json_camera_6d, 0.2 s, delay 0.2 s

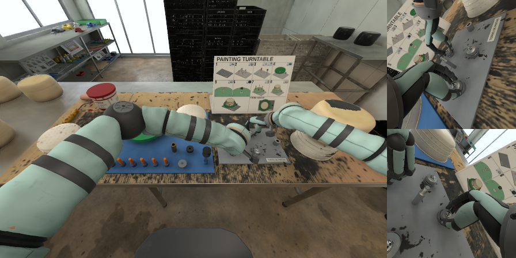R 275 16 622, 0 67 74, -50 -64 58, 21, tips 13 21 104, 20 55 105, 6 55 106. L 174 90 551, 0 67 74, -50 64 -58, 21, tips 12 -22 104, 20 -55 106, 5 -56 105. Base. Head 0 40. Camera 1364, 0 -67 -74
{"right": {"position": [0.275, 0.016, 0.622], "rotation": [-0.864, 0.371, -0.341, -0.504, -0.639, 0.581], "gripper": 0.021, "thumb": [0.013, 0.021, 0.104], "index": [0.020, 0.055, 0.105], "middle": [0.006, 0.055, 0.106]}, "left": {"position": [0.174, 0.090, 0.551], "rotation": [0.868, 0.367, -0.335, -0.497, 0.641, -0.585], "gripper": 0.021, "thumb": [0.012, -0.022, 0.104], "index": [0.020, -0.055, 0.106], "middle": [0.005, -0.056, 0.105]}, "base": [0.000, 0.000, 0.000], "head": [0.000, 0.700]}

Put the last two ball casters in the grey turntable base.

{"right": {"position": [0.275, 0.016, 0.621], "rotation": [-0.866, 0.369, -0.339, -0.500, -0.641, 0.582], "gripper": 0.006, "thumb": [0.014, 0.037, 0.100], "index": [0.019, 0.048, 0.103], "middle": [0.005, 0.046, 0.103]}, "left": {"position": [0.173, 0.092, 0.554], "rotation": [0.868, 0.367, -0.335, -0.497, 0.641, -0.585], "gripper": 0.006, "thumb": [0.014, -0.038, 0.100], "index": [0.019, -0.045, 0.103], "middle": [0.005, -0.048, 0.102]}, "base": [0.000, 0.000, 0.000], "head": [-0.002, 0.700]}
